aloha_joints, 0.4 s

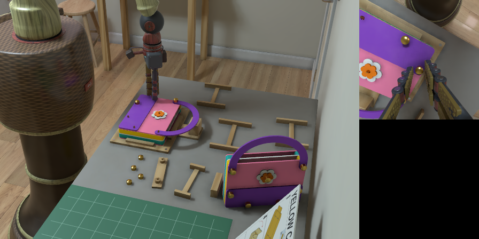R joints -9 15 51 102 0 12 -21, 430 64 81, -1 0 -100, -49 87 0, 25. Torso joints 357. Base. Camera 926 -1307 973, -23 79 -57, 96 28 0
[-0.156, 0.257, 0.897, 1.784, 0.002, 0.206, -0.359, 0.19, 0.357, 0.000, 0.000, 0.000]

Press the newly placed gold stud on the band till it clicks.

[-0.151, 0.241, 0.889, 1.795, 0.002, 0.220, -0.364, 0.19, 0.357, 0.000, 0.000, 0.000]
